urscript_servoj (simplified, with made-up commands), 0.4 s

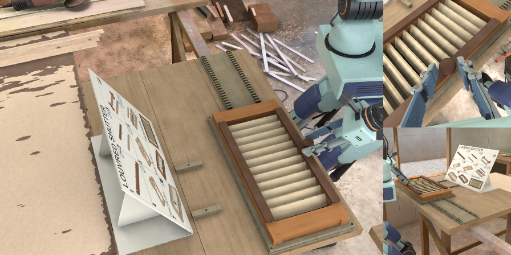R joints -89 34 2 126 -51 53 151, 197 301 83, 61 -28 -74, -32 -94 9, 42. Torso joints 339. Camera 548 1135 1056, -2 -69 -73, -100 5 -2
servoj([-1.5504, 0.6011, 0.0335, 2.2075, -0.8886, 0.9290, 2.6384])
rq_move(177)
set_torso([0.339])

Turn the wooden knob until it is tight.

servoj([-1.3772, 0.4628, 0.0767, 2.2955, -0.8465, 0.7289, 2.3979])
rq_move(176)
